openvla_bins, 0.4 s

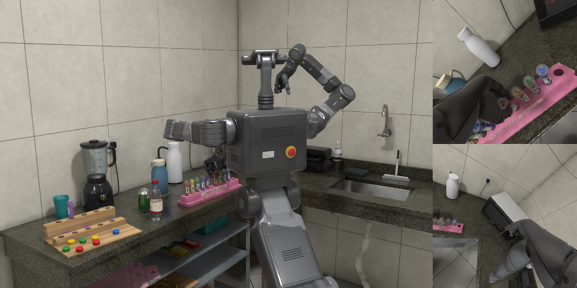R 340 -270 2067, 2 98 19, -40 -17 90, 96, tips 15 -12 123, 21 106 124, 4 106 125, -13 107 122, -28 104 102. L -10 169 2126, 2 98 19, 67 13 -73, 15, tips 15 -30 125, 24 -58 126, 5 -61 125, -10 -43 56, -22 -42 51. Base. Camera 681, -1 -98 -19

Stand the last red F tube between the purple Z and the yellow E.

128 128 128 128 128 128 255 128 128 128 128 128 128 128 128 128 128 128 128 128 128 128 128 123 127 128 128 128 63 128 133 128 128 121 128 128 122 128 128 128 129 128 128 129 128 128 128
